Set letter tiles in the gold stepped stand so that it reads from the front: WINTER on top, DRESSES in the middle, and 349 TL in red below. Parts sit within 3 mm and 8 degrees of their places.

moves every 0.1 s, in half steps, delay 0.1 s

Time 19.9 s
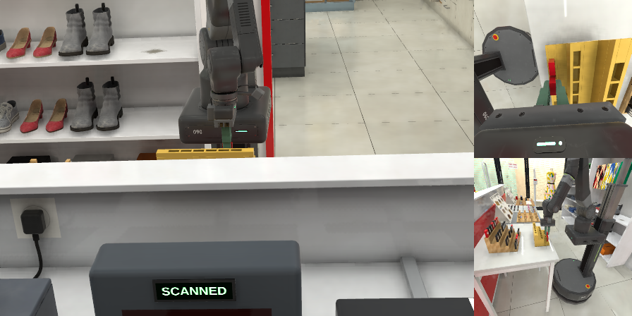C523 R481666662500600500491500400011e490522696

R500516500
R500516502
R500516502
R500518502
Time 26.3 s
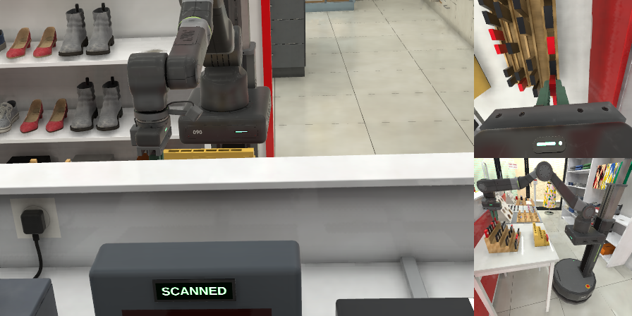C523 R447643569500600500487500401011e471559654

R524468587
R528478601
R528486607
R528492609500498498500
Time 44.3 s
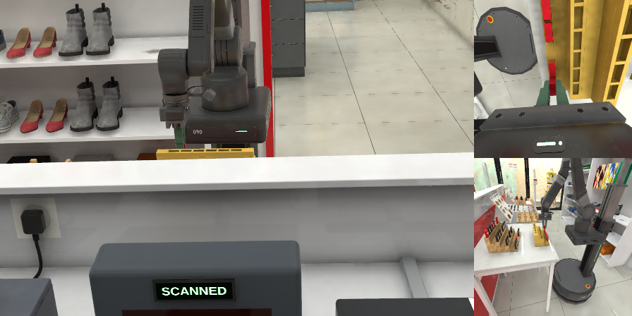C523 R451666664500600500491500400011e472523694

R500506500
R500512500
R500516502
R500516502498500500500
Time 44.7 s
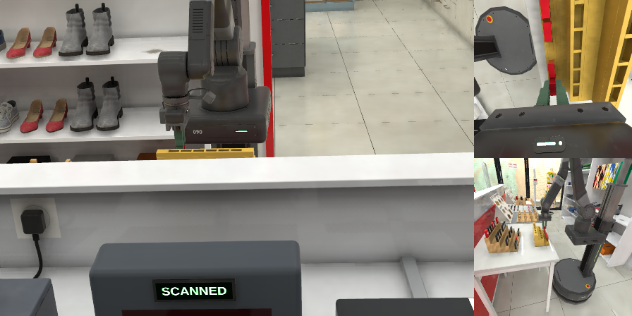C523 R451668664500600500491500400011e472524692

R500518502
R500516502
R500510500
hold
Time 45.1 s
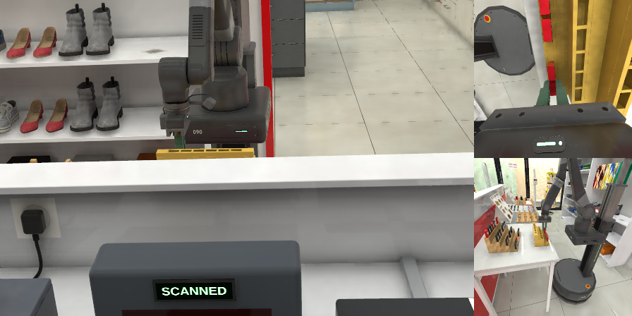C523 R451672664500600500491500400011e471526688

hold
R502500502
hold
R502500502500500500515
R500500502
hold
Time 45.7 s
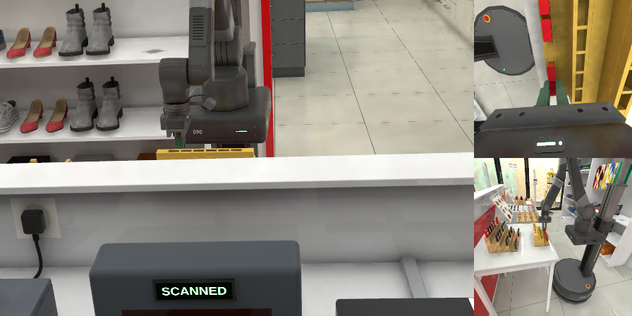C523 R451672664500600500491500400011e471526688

hold
hold
hold
R500488500
R500468500
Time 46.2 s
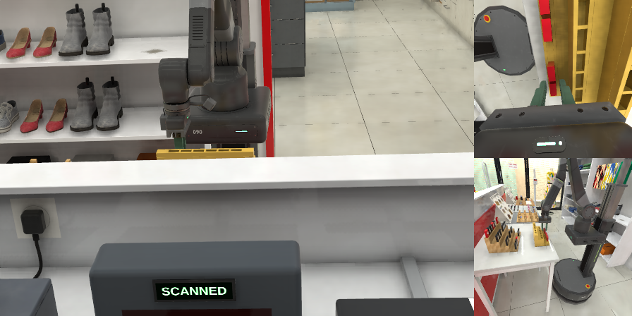C523 R451672664500600500491500400026e471527688

R502442500
R504414496
R510400482
R519402464500502500500
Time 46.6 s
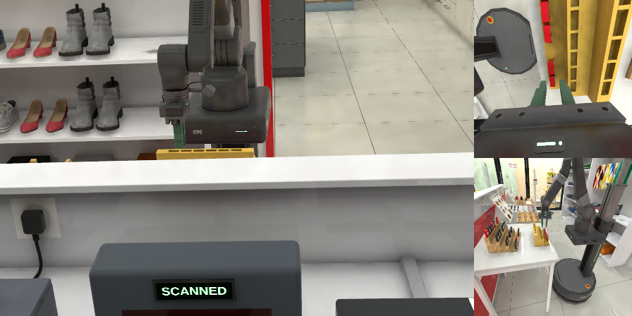C523 R451661663500600500491500400026e473520700

R529418443
R540438425
R546458411
R548472403
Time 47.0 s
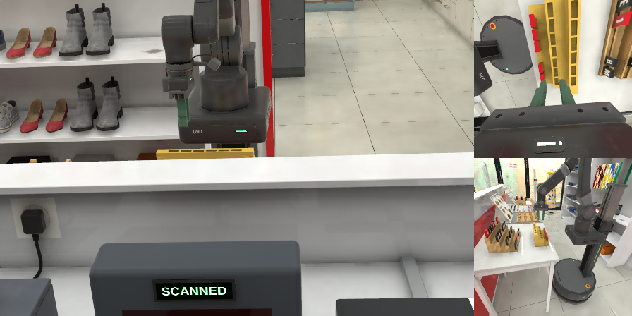C523 R457643652500600499490499401026e477515711

R550484401500502498500
R552492401
R550496401500502500500
R550498401
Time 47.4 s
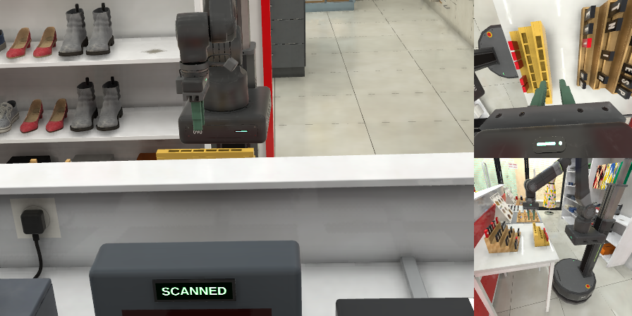C523 R467639630500600500489500401026e481520699

R550500401
R550502401498502498500
R550504403
R550506403
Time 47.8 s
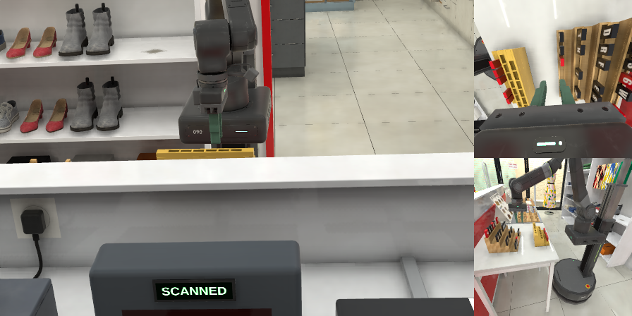C523 R478639608500600501488501401026e486528685

R550508403
R550510403498502500500
R546514411
R538516423
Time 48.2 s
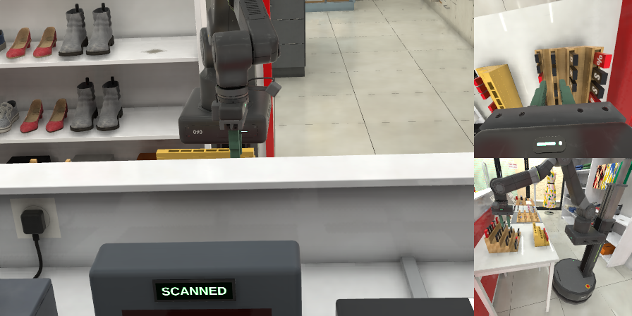C523 R489641587500600500487500401026e492541670

R525524447
R513532476
R502528496
hold
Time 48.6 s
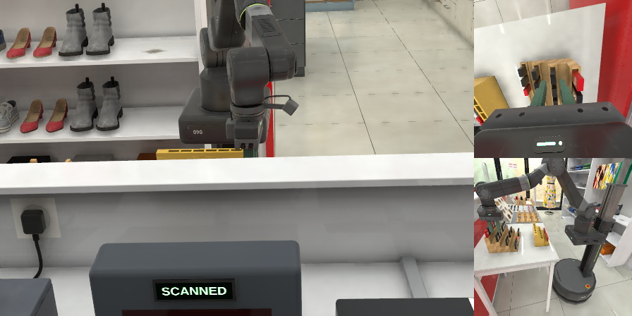C523 R495646574500600500487500401026e495552660

R498502502
hold
hold
hold
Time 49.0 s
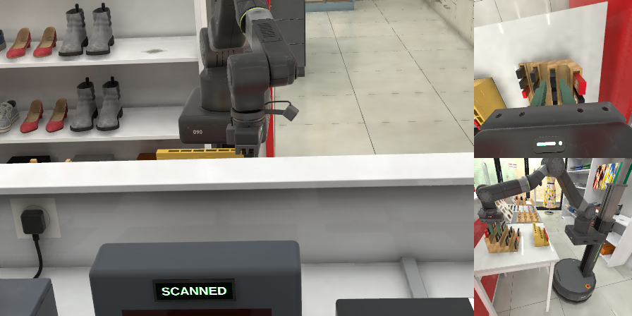C523 R495648574500600500487500401026e495553660

R498512502
R498526502
R498534502
R500530502
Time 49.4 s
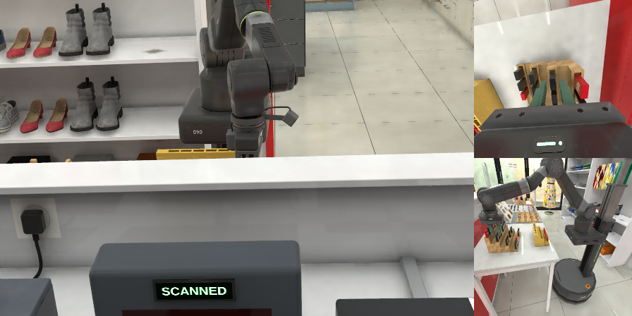C523 R494652574500600500487500401026e495554659

R500518502
hold
hold
R498498504500500500481
hold
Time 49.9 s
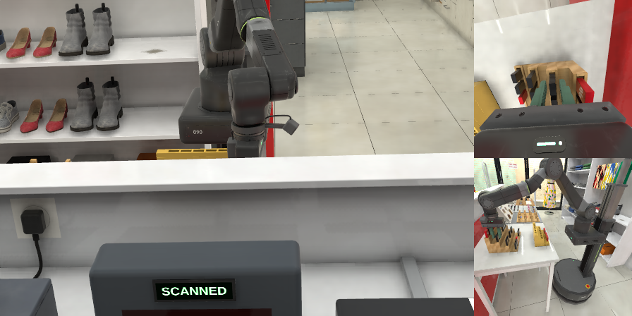C523 R494655574500600500487500401026e496556658

hold
hold
hold
hold
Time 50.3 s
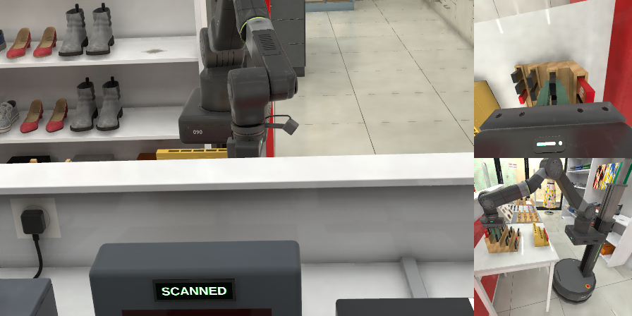C523 R494656574500600500487500401011e495556658

R500496502
R500480502500500500504
R500462506
R497456528
R497462554
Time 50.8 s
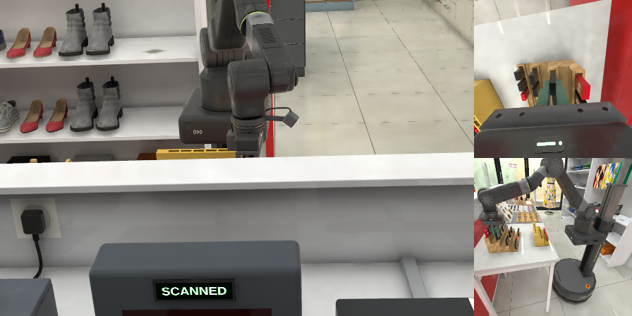C523 R494651575500600500487500401011e495554659

R496468580
R494478600500498500500
R494486608
R494490610502498500500
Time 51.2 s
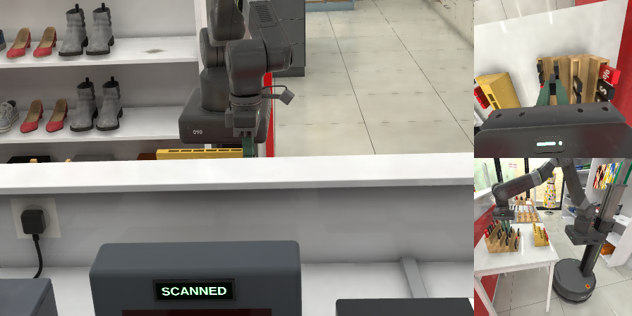C523 R494645593500600499488499401011e494540671

R496492610502498500500
R494494610
R494496612502498500500
R494498612
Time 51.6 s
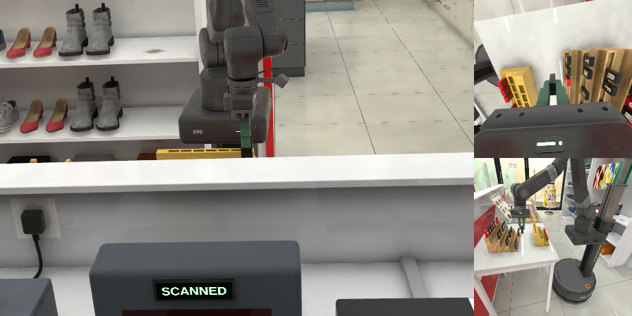C523 R493644617500600500489500401011e493528687

R496500610500498500500
R496504608500498500500
R494512596
R496522578502498500500
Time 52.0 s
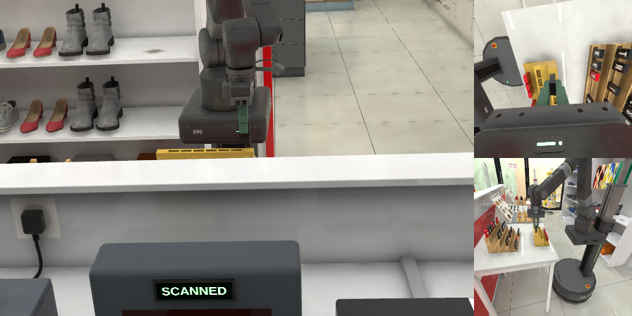C523 R492645640500600499490499400011e491519702

R497538548
R500548522
R500544506
R500530502
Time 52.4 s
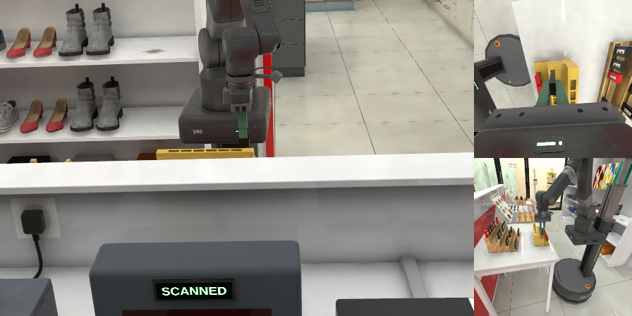C523 R492653649500600500491501400011e492519703

R498514502
R498504502
hold
R500498500
R500500500
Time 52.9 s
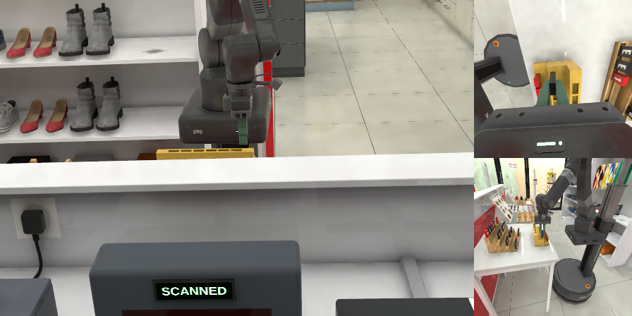C523 R492656649500600500491500400011e493521700

R500506500498500500500
R500512500
R500514502
R500516502
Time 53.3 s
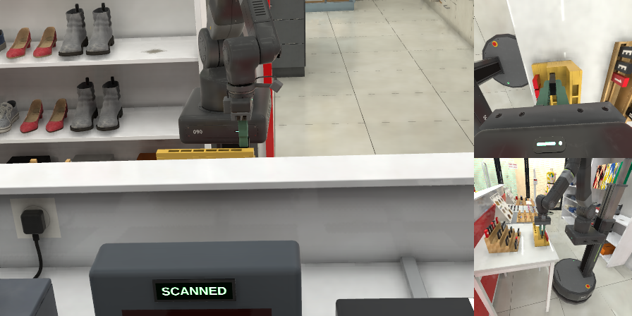C523 R492658648500600500491500400011e494521699

R498518502
R498518502
hold
R500502502
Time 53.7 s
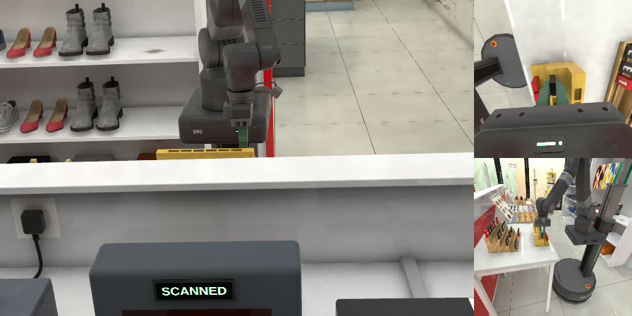C523 R492662649500600500491500400011e495523695

hold
hold
R500500500500500500515
hold
hold
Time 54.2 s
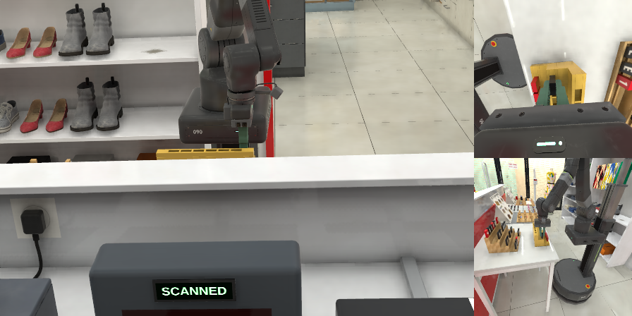C523 R492662649500600500491500400011e495523695

hold
hold
hold
R498488502
R498470502
